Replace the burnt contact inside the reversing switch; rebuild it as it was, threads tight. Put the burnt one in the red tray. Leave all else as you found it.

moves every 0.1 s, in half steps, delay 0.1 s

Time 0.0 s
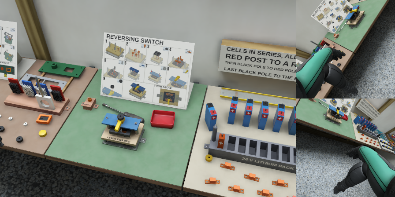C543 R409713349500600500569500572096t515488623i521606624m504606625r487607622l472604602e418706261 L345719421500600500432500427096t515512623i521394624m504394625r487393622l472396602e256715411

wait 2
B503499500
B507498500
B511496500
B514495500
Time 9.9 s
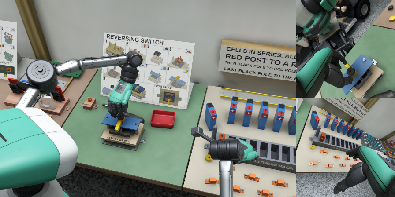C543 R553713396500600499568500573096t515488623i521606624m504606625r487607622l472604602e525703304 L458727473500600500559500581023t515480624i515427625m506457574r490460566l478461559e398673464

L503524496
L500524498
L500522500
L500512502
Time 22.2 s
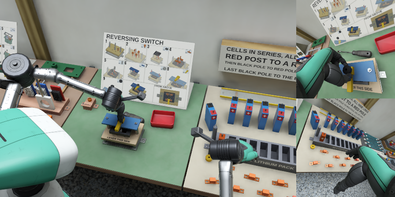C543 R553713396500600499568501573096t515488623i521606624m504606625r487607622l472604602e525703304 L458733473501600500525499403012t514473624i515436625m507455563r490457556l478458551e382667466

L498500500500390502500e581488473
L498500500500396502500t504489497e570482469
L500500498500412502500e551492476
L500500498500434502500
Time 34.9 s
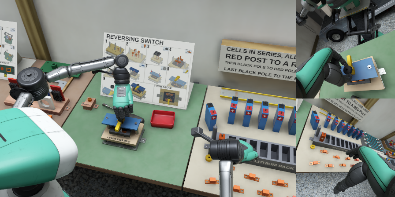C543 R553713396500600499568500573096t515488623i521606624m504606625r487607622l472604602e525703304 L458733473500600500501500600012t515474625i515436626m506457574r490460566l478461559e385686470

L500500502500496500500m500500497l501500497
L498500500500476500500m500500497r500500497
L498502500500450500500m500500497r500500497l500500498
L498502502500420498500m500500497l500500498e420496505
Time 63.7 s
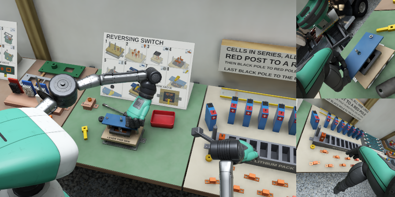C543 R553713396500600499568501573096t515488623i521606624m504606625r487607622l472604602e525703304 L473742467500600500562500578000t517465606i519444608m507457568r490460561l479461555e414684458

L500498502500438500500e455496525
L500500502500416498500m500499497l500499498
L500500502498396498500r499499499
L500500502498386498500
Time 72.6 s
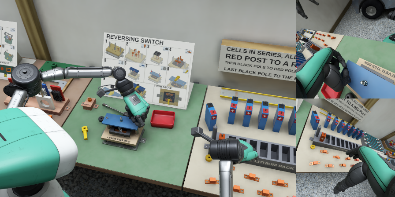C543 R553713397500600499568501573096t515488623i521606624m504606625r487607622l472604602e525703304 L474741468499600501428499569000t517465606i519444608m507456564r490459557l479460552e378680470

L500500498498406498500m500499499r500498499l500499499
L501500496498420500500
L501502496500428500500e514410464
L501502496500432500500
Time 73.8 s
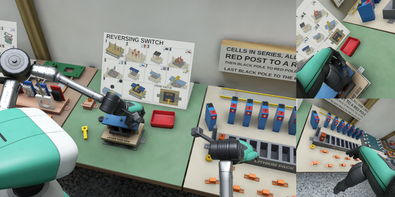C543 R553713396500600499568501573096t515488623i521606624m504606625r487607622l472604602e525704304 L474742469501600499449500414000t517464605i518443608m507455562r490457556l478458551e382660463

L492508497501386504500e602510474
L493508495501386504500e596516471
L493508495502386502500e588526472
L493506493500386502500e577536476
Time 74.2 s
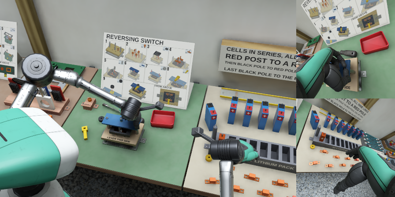C543 R553713396500600499568501573096t515488623i521606624m504606625r487607622l472604602e525703304 L474742469501600500517500401000t518464605i518443608m507455562r490457556l478458551e401663459

L495506493500388502500e566544480
L495504491500404502500
L497504491500426502500e539522484
L497504491498458502500e524508488
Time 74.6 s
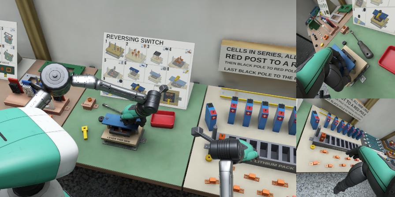C543 R553713397500600499568501573096t515488623i521606624m504606625r487607622l472604602e525703304 L473742468501600501586500450001t519465605i519443608m507455562r490457556l478458551e413670455

hold
hold
hold
L500500498t499496499i501506497
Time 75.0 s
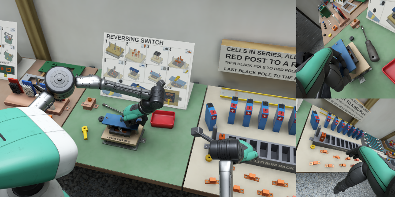C543 R553713397500600499568501573096t515488623i521606624m504606625r487607622l472604602e525703304 L473742468501600500594500467001t519465605i519444608m507455562r490457556l478458551e416671453

L500498500500508502500t500498500i501502499
L500498500500528502500t500501500i500499500
L500498500500552500500t500502500
L498500500500578500500t500503500i499498500e464466510
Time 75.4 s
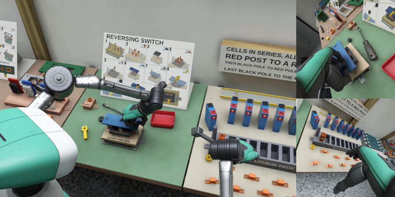C543 R553713396500600499568501573096t515488623i521606624m504606625r487607622l472604602e525703304 L473742468500600500591500460001t519465606i519443608m507455562r490457556l478458551e416671453

L498498502500600500500t500503500i499498500
L498498502500610500500t500501500i500498500
L500498502498610500500i500497500m500500501e425470524
L500500502498610500500m500501505r500502503l500500503
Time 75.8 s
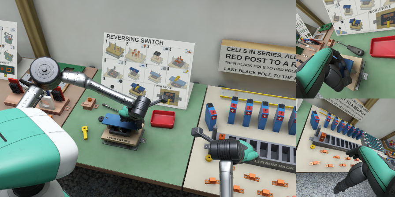C543 R553713396500600499568501573096t515488623i521606624m504606625r487607622l472604602e525704304 L473742468500600500539500408005t519468605i518440608m507455562r490457556l478458551e405664457

L500500502500612500500t499500501m500501506r500502506l500501504e408488528
L502498500500612498500m500500506r500501504l501502506e399518536
L500498500498612498500m499500506r500500502l500501503
L500502502498610498500m499501505r500500502
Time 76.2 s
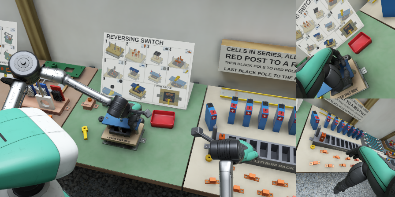C543 R553713396500600499568500573096t515488623i521606624m504606625r487607622l472604602e525703304 L473741469500600500470500404005t518467606i518439608m507456568r490459561l478460555e387662463

L501498504498608498500m500501504l500500502e416532517
L502500502498598498500m500500502r500500502
L502498502501586496500r500500502
L502500502499578496500r500500502
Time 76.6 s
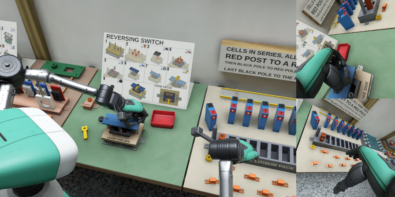C543 R553713396500600499568500573096t515488623i521606624m504606625r487607622l472604602e525704304 L473741469499600501409499458005t518468606i518438608m506457574r490459563l478460558e370669467

L504500503498578498500r500500502l501501501e483558516
L504500503500578500500e497572516
L502502500500584500500e510586516
L500500500500594500500
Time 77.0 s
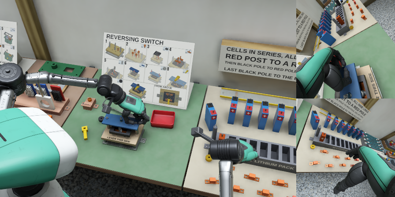C543 R553713396500600499568500573096t515488623i521606624m504606625r487607622l472604602e525703304 L474741469500600501401499513005t518468606i518438608m506456574r490459565l479461559e366680469

L498504498500604500500
L502496498500610498500
L503500496500612500500
L501500496502612500500e610510486
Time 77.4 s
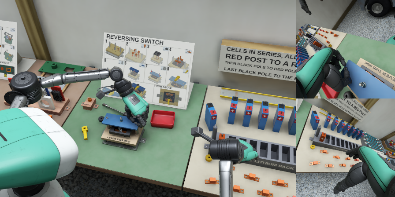C543 R553713397500600499568500573096t515488623i521606624m504606625r487607622l472604602e525704304 L474742469500600500428500570005t518468606i518438608m506456574r490459565l479461559e377691471

L500500498502612500500
L498500498502612500500e615488466
L498502498502612502500
L498498500504614503500
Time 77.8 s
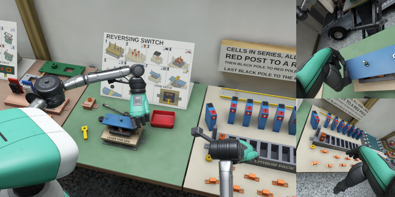C543 R553713397500600499568500573096t515488623i521606624m504606625r487607622l472604602e525704305 L474742468501600499510501600005t518468606i518438608m506456574r490459565l479461559e399693467

L498500500504606503500e581474450
L498498500504586503500e557454459
L495498503504560501500e533454473
L495500503504532501500
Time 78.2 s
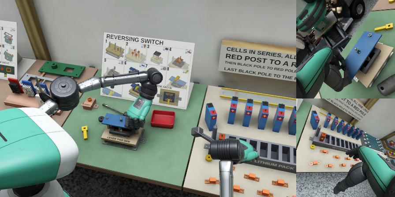C543 R553713396500600499568501573096t515488623i521606624m504606625r487607622l472604602e525704304 L473742467500600499570501571005t518468606i518438608m506456574r490459565l479461559e415688458

hold
hold
hold
Lt499496500i500504500
Lt499495500i500505500
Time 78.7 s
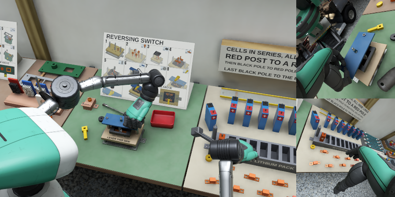C543 R553713396500600499568501573096t515488623i521606624m504606625r487607622l472604602e525704304 L473742468500600500576500565005t518468606i518438608m506456574r490459565l479461559e417685456

L500498498
Lt500502500i500505500
Li500501499
Lt501499498i501502498
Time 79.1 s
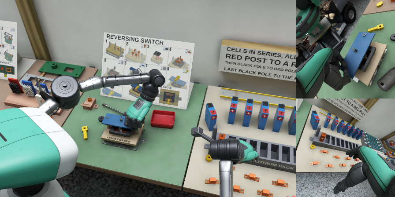C543 R553713396500600499568501573096t515488623i521606624m504606625r487607622l472604602e525704304 L473742468500600500576500565000t517465607i518443608m506456574r490459565l479461559e417685456

Lt501496497i501504497m500500497r500500497l500500498
Lt501494497i501505497l501500497
L500500502500490500500t500496498m500500497r500500497
L500498502500468500500t500495499i501506498m500500497r500500497l501499497
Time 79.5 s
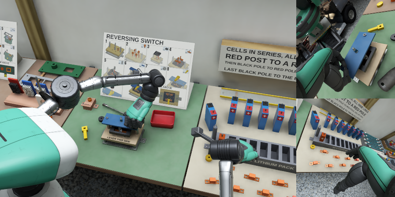C543 R553713396500600499568501573096t515488623i521606624m504606625r487607622l472604602e525704304 L473742467500600500576500565000t518465605i519444607m506456571r490459563l479461557e417685456

L498498502500442500500t500495498m500500497
L500498502498414500500m500500497r500500497l500500498e448500532
L500500502498396500500i501507497m500500497r500500497l500500498
L500500502498388498500e405486545
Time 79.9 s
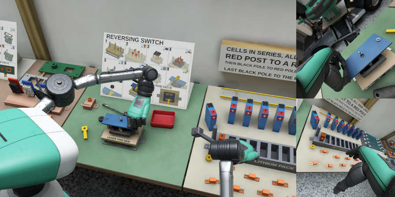C543 R553713396500600499568501573096t515488623i521606624m504606625r487607622l472604602e525704304 L473742468500600500538500593000t517465606i519444608m506456568r490459560l479460554e412685460

L500500502500386498500i501507496m500500497r500499498l500499498
L500500502498386500500e389480533
L500500502498386500500
L500500502498388498500t501494498m500499498r499499499l500499499e394474513
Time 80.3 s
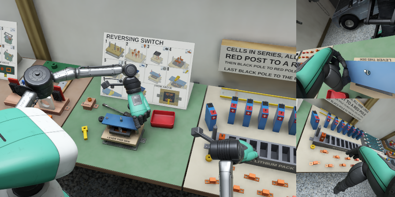C543 R553713396500600499568501573096t515488623i521606624m504606625r487607622l472604602e525703304 L474741468499600500460499592000t517465606i519444608m506456564r490459557l479459552e392682468

L500500500500390498500
L498500500498392498500e427448490
L498500500498398498500r500499499
L500502498498414498500
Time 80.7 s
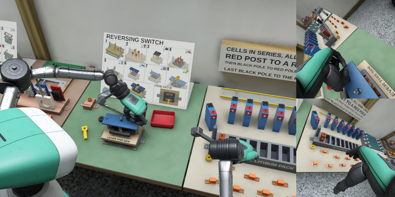C543 R553713396500600499568501573096t515488623i521606624m504606625r487607622l472604602e525704304 L474741469499600500407499537000t517465606i519444608m506455563r490458557l478458552e373675469

L501502496500428500500
L498502498500434500500
L499504496500438500500
L499504496500442502500
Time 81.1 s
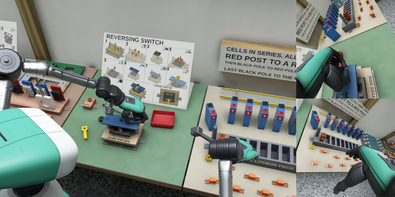C543 R553713397500600499568500573096t515488623i521606624m504606625r487607622l472604602e525704305 L474741469500600500401500486000t517465606i519445608m506455563r490457556l478458551e373659462

L499506494500444502500e522480487
L499508496500444502500e516500501
L497510493502428502500e520522513
L497512493501406504500e537546524
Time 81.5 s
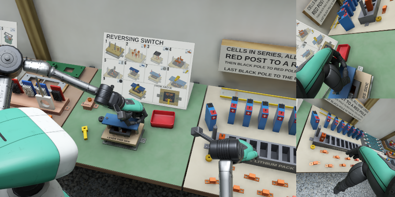C543 R553713397500600499568500573096t515488623i521606624m504606625r487607622l472604602e525703304 L474741469500600499415500447000t516465606i519444608m506455563r490457556l478458551e377653459

L497512495502392502500e552562529
L497510495502388502500t503496499e575546512
L497510495502388502500e593522491
L497510495501388504500e601512476
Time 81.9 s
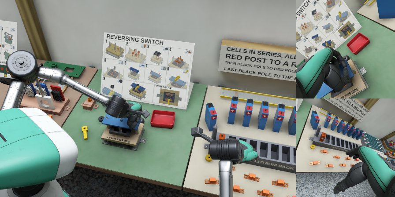C543 R553713396500600499568501573096t515488623i521606624m504606625r487607622l472604602e525704304 L473741469501600500475500403000t517464605i519443608m506455563r490457556l478458551e386662463

L497508495501388504500e598516471
L497506495500388502500e587526474
L497504495500386500500
L497504493500388502500
